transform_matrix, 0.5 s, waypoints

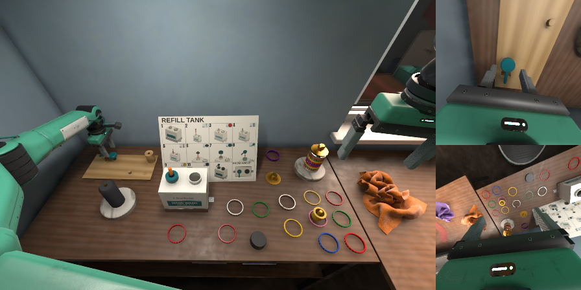R 429 -239 473, 0 0 -100, 1 100 0, 110. L 655 640 83, -1 1 -100, -99 -13 0, 52. Base. Camera 135 16 749, 69 13 -71, 18 -98 0
right matrix: -1.000 0.008 0.003 0.429 0.008 1.000 0.000 -0.239 -0.003 0.000 -1.000 0.473; gripper: 0.110
left matrix: 0.126 -0.992 -0.006 0.655 -0.992 -0.126 0.009 0.640 -0.010 0.005 -1.000 0.083; gripper: 0.052
base: 0.000 0.000 0.000

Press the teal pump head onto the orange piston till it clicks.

left matrix: 0.126 -0.992 -0.006 0.656 -0.992 -0.126 0.009 0.639 -0.010 0.005 -1.000 0.048
